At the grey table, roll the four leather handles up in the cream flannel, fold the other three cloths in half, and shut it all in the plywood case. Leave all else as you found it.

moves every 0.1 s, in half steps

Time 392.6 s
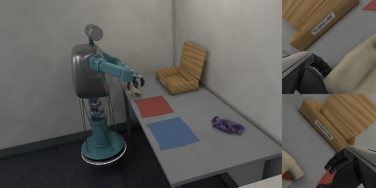C526 R474709717500600500593500536036t515521624i521572626m504572626e459649635 L457735764499600500408499461062t515492625i521415625m504415625e416685825

L500504500
hold
hold
Lt500495500i500506500m500505500
hold
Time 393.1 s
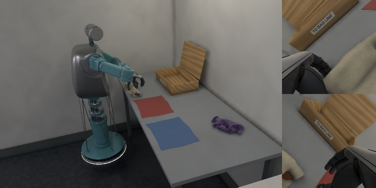C526 R474709717500600500593500536036t515521624i521572626m504572626e459649635 L457735764499600500408499461060t515491625i521416625m504415625e416685825

Lt500495500m500505500
Lt500496500i500505500m500505500
Lt500496500i500505500m500505500
Lt500496500i500505500m500505500
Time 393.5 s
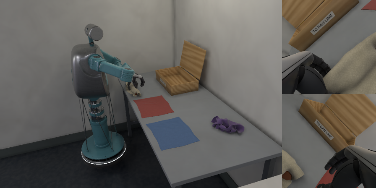C526 R474709717500600500593500536036t515521624i521572626m504572626e459649635 L457735764499600500408499461048t515485625i521423625m504422625e416685825

Lt500496500i500505500m500504500
Lt500496500i500505500m500504500
Lt500495500i500505500m500504500
Li500505500m500504500
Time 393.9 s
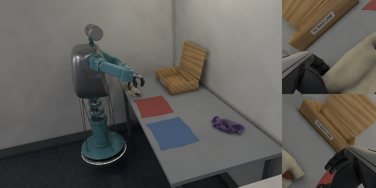C526 R474709717500600500593500536036t515521624i521572626m504572626e459649635 L457735764499600500408499461040t515483625i521428625m504427625e416685825

Lt500494499i500505500m500504500
Lt500494499i500506499m500505500
Lt500498500i500507500m500505500
Li500502500m500505500
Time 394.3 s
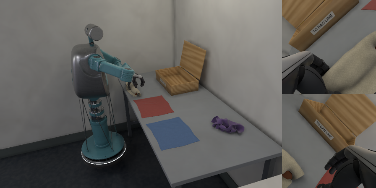C526 R474709717500600500593500536036t515521624i521572626m504572626e459649635 L457735764499600500408499461038t515483625i521430626m504430626e416685825

Lm500506500
Lm500506499
Lm500507499
Lt500491499i500506499m500504499
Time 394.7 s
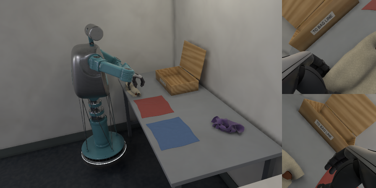C526 R474709717500600500593500536036t515521624i521572626m504572626e459649635 L458735764499600500408499461038t515485625i521431626m504432627e416685825

Lt501485498i499509498m500505498
Lt501480496i499512497m500507497
Lt501480496
hold
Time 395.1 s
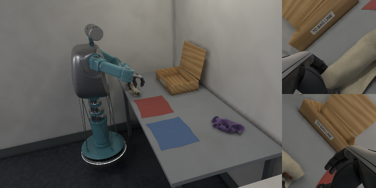C526 R474709717500600500593500536036t515521624i521572626m504572626e459649635 L457735764499600500408499461021t515474623i521437625m504437624e416685825

Lt501487498i500509498m500504499
Lt501490498m500503499
Li500506498m500503499
Lt500493498i500506499m500504500
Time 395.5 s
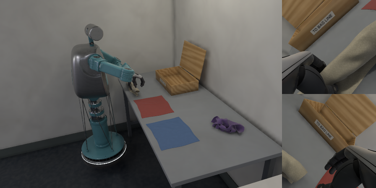C526 R474709717500600500593500536036t515521624i521572626m504572626e459649635 L457735764499600500408499461009t516466622i521444623m504441623e416685825

hold
Lt500494498m500503500
Lt500493498i500505498m500504499
Lt501492498i500506498
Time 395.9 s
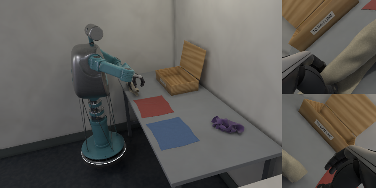C526 R474709717500600500593500536036t515521624i521572626m504572626e459649635 L457735764499600500408499461007t516465622i521445624m504443624e416685825

hold
hold
Lm501503499
hold
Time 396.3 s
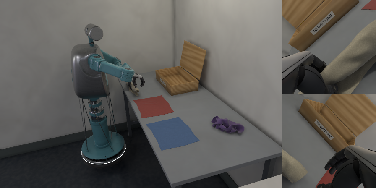C526 R474709717500600500593500536036t515521624i521572626m504572626e459649635 L457735764499600500408499461006t516465622i522445624m504443624e416685825

Lm500504499
hold
Lt500491498i499506498
hold
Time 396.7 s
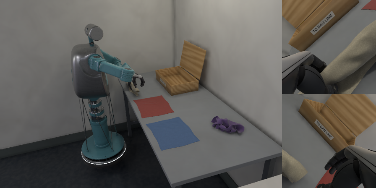C526 R474709717500600500593500536036t515521624i521572626m504572626e459649635 L457735764499600500408499461006t516466623i521445624m504444624e416685825

hold
Lt501490497i499507498m501504499
hold
R502500494 L500498500
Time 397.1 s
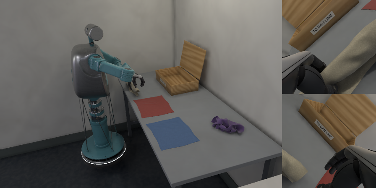C526 R474709717500600500593500536036t515521624i521572626m504572626e459649635 L457735764499600500408499461006t516466623i521445624m505444625e416685825

R506500482500502500500 L500494500i500508498m500504498
R508500469 L500488500
R511500458500504500500 L500486500
R513500452500504500500 L500484500t501489497m500504498
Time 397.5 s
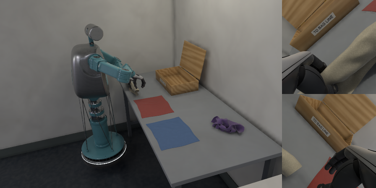C526 R476709710500600500594500534036t515521624i521572626m504572626e455648630 L457733764499600499408499461006t515466623i521446625m504445625e416685825

R514500451500504500500 L502482501e509488502
R514500451500506500500 L504478501
R516500452500506500500 L507470500i499508497
R514502458500504500500 L510462503
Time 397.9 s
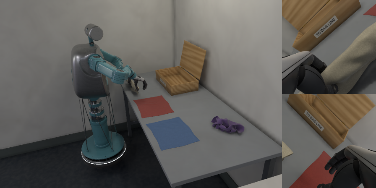C526 R480709699500600500595500530036t515521624i521572626m504572626e446645621 L459728764499600499408499461006t515466623i521446625m504445625e418683825

R514504465500504500500 L516456505
R512506474500504500500 L518454506
R511504478 L520452507
R508504483500502500500 L520454510501500498500e518474506
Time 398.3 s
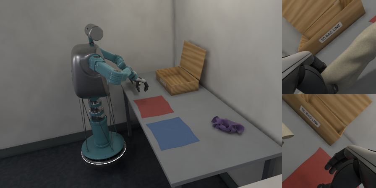C526 R482710694500600500596500528036t515521624i521572626m504572626e442644617 L462718765499600499408499461006t515466623i521446625m504445625e420679826

R507504488 L522456511e517472508
R506504492 L522456514502500497500
R505502494 L524456515
R504502495 L524458515502500497500
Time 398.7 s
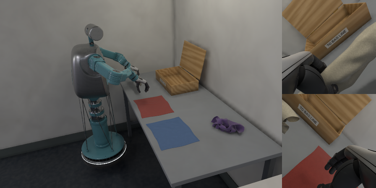C526 R483710692500600500596500528036t515521624i521572626m504572626e440644616 L467709768501600501408502461006t515466623i521446625m504445625e423673828

R504502495 L524456515501500496500
R504504495 L524458515501500496500
R504502495 L524458515
R502502497 L519464514501500498500
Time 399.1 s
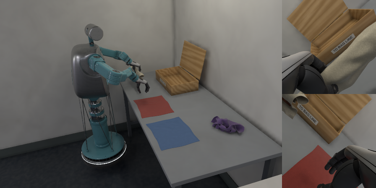C526 R484711691500600500596500528036t515521624i521572626m504572626e440644616 L472700771504600501408504461006t515466623i521446625m504445625e425669829

L514472511502500497500
R501502498 L508484506
hold
hold
L500498500
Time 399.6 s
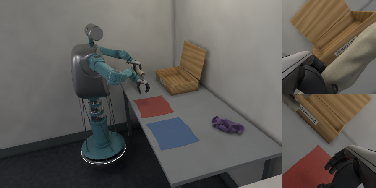C526 R484711691500600500596500528036t515521624i521572626m504572626e439644616 L474697773505600502408505461006t515466623i521446625m504445625e426667830

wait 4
B501499499
L500500500 B502498498
B502497498
B503496497
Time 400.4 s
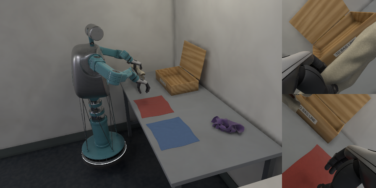C526 R485711690500600500596500527036t515521624i521572626m504572626e440644615 L475697772505600502408505462006t515466623i521446625m504445625e427667829

B504496496
B504495495
B504494495
B505493494
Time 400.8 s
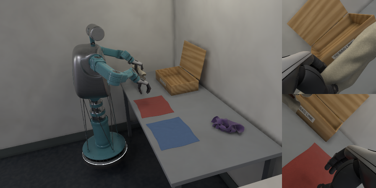C526 R486711687500600500597500526036t515521624i521572626m504572626e440644612 L478697768505600502407505463006t515466623i521446625m504445625e431667826

B506493494
B506493493
B506492493
R500498500 B506492493
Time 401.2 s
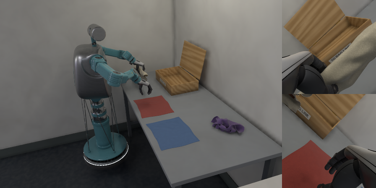C526 R489711682500600500597500524036t515521624i521572626m504572626e441644608 L482697764505600502407505465006t515466623i521446625m504445625e436667823

B506492493
B506492493
B506492493
B506493494
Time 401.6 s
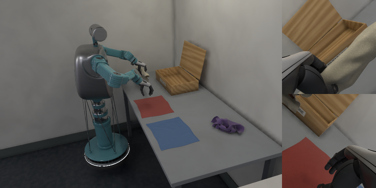C526 R491711676500600500598500522036t515521624i521572626m504572626e442644604 L486697758505600502406505467006t515466623i521446625m504445625e442667818

B506493494
B506493494
B505494495
B504495496
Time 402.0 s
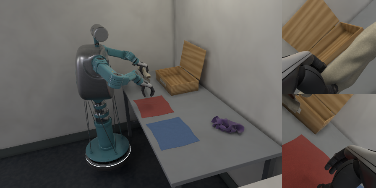C526 R494711672500600500598500520036t515521624i521572626m504572626e443644600 L490697754505600502405505469006t515466623i521446625m504445625e446667815

B503496496
B502497496
B502497497
hold
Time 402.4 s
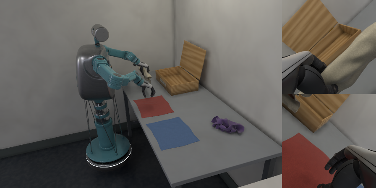C526 R494711669500600500598500519036t515521624i521572626m504572626e443644598 L491697751505600502405506470006t515466623i521446625m504445625e449667813

hold
B504495496
B512485487
B521473476
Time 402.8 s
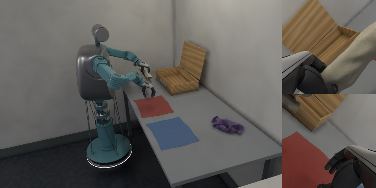C526 R496710665500600500598500517036t515521624i521572626m504572626e444644595 L494697748506600501404506471006t515466623i521446625m504445625e453667809

B528463468
B532457464
B533456463
B530460465
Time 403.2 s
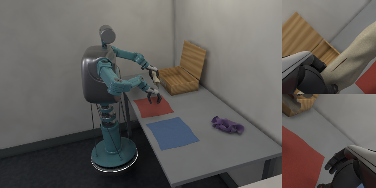C526 R506711637500600500600500507036t515521624i521572626m504572626e446644573 L513697719505600501402505482006t515466623i521446625m504445625e479667785

B525467471
B518477480
B508489491
hold
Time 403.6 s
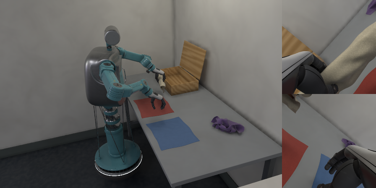C526 R511711619499600500600501500036t515521624i521572626m504572626e446644560 L523697700505600501401505488006t515466623i521446625m504445625e493667769

hold
hold
hold
hold
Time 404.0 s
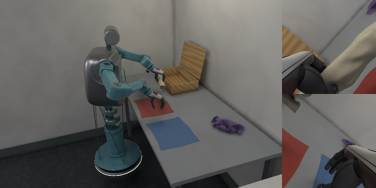C526 R510711620500600500600500500036t515521624i521572626m504572626e446644560 L523697701505600501401505488006t515466623i521446625m504445625e492667770

hold
hold
L502500501
L507498518500498500500
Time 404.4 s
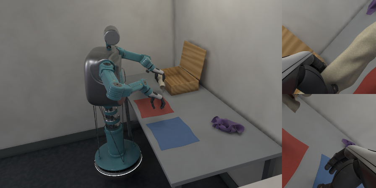C526 R510711620500600500600500500036t515521624i521572626m504572626e446644560 L523697701505600501401505488006t515466623i521446625m504445625e492667770

L515496536500496500500
L522494554501494498500
L526494565500494497500
L528494569500494497500
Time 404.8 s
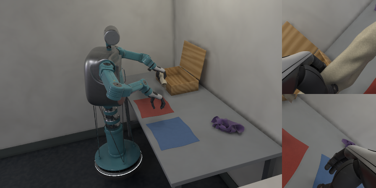C526 R510711620500600500600500500036t515521624i521572626m504572626e446644560 L527696712506600501401506484006t515466623i521446625m504445625e490666779

L530494570501494498500
L528492569501492498500e479482554
L528492569500492500500e478480553
L530492570500494500500e476484549
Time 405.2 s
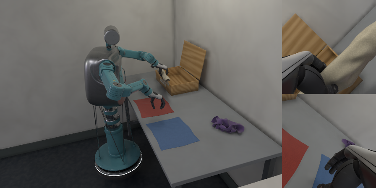C526 R510711620500600500600500500036t515521624i521572626m504572626e446644560 L533695727507600502402507479006t515466623i521446625m504445625e485663790

L533494570501494498500e475488546
L534496568500492497500e476488542
L535496566501492496500e477486538
L539498564502494497500
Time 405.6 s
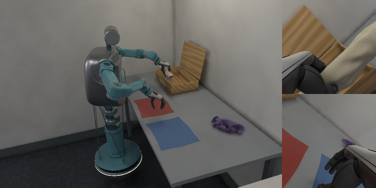C526 R510711620500600500600500500036t515521624i521572626m504572626e446644560 L540694741508600502404509474006t515466623i521446625m504445625e480660799

L543498562502494497500
L548500559500494497500
L550502557501496496500
L551504556501496496500
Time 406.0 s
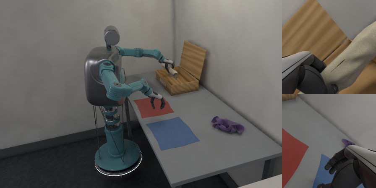C526 R510711620500600500600500500036t515521624i521572626m504572626e446644560 L550694754510599503405511471006t515466623i521446625m504445625e477658803

L553504552501496496500
L554504551501496496500
L554504551502496494500
L554504551502494494500
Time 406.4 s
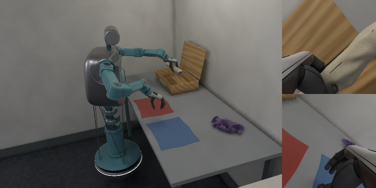C526 R510711620500600500600500500036t515521624i521572626m504572626e446644560 L562696765513599504406514468006t515466623i521446625m504445625e477658803

L554504551
L554506551501496496500e513492490
L551506548501496496500
L540504537502496497500
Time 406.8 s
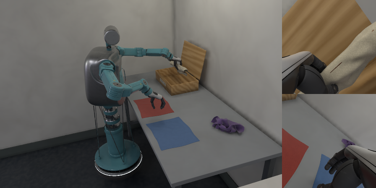C526 R510711620500600500600500500036t515521624i521572626m504572626e446644560 L573697776515599505408516465006t515466623i521446625m504445625e479657801

L526500525
L514500511
L505500504500500497500
hold
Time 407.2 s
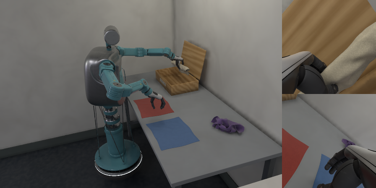C526 R510711620500600500600500500036t515521624i521572626m504572626e446644560 L577697779516599506408517464006t515466623i521446625m504445625e480657800

hold
hold
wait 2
L498498503
hold
